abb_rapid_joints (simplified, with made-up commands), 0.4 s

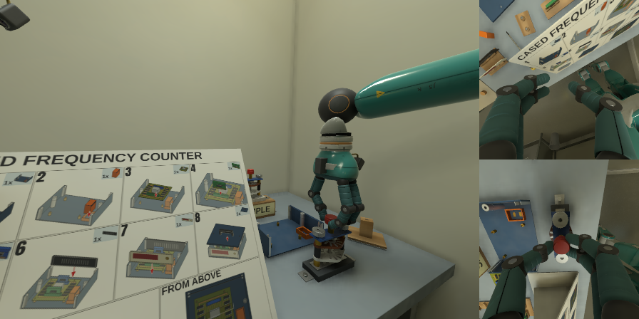R joints 81 77 -74 103 -86 80 39, 456 -314 116, 1 0 -100, -100 -9 -1, 14, tips 0 -14 144, 12 17 145, -12 16 146. L joints 106 71 -68 104 -69 102 -61, 420 214 317, 0 1 -100, -51 -86 0, 29, tips 0 23 145, 12 -22 147, -12 -23 146. Torso joints 480. Base. Camera 195 -26 278, 95 -29 -10, -29 -96 0
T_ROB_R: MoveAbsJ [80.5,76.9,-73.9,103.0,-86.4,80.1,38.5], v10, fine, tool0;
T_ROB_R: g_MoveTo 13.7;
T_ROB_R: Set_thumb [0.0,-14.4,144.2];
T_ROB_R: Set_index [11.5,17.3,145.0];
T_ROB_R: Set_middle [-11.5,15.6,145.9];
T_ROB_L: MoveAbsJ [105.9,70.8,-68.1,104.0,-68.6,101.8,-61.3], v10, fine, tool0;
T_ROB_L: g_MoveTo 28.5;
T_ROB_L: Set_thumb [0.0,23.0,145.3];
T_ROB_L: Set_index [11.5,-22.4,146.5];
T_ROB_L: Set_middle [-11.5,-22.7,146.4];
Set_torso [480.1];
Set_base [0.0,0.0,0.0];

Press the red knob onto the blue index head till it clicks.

T_ROB_R: MoveAbsJ [80.4,77.4,-74.0,103.5,-86.5,79.9,38.6], v20, fine, tool0;
T_ROB_R: g_MoveTo 0.1;
T_ROB_R: Set_thumb [0.0,16.2,126.5];
T_ROB_R: Set_index [11.5,-7.2,135.1];
T_ROB_R: Set_middle [-11.5,-8.8,135.0];
T_ROB_L: MoveAbsJ [106.3,70.8,-67.9,104.1,-68.4,102.1,-61.1], v10, fine, tool0;
T_ROB_L: g_MoveTo 28.6;
T_ROB_L: Set_index [11.5,-22.3,147.0];
T_ROB_L: Set_middle [-11.5,-22.6,146.1];
Set_torso [479.1];
Set_base [0.1,0.0,0.0];
